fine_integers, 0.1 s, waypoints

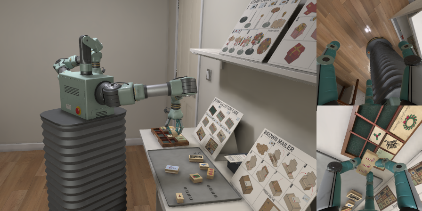R 484 -244 907, 1 -1 -100, 83 -56 2, 36, tips 0 -30 147, 19 13 145, -21 14 145. L 303 331 1114, 0 0 -100, 76 -65 0, 142, tips 0 82 147, 71 -41 147, -71 -41 147. Base. Camera -797 -1339 1507, 69 68 -25, 70 -71 2
48412,-24365,90715,27623,14708,146,3635,0,-3030,14662,1919,1344,14492,-2051,1394,14518,30336,33105,111373,28465,13178,-18,14210,0,8200,14657,7109,-4104,14653,-7109,-4104,14653,0,0,0

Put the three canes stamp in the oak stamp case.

48871,-23253,89254,27295,15319,218,2163,0,-2286,14473,1819,944,14392,-1760,967,14367,30297,33009,111412,28598,13057,-47,14210,0,8202,14656,7110,-4105,14652,-7110,-4105,14652,15,-15,5
